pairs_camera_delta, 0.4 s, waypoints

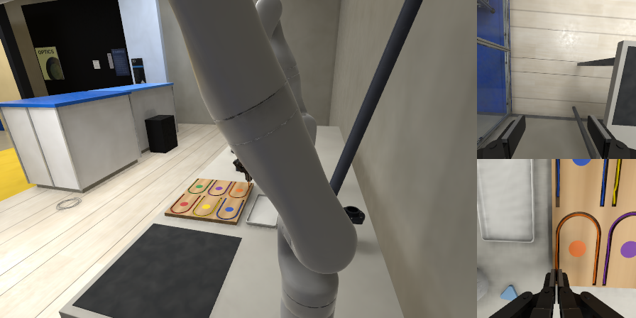R 44 72 1050, 9 93 36, -96 -1 27, 2. L -318 242 228, 4 93 36, 21 -36 91, 85. Camera 524, -4 -93 -36

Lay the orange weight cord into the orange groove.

R: position x=+7 y=+17 z=+36 rotation rx=-0.9 ry=+1.1 rz=-2.4 grip=-2 | L: position x=+0 y=+0 z=+0
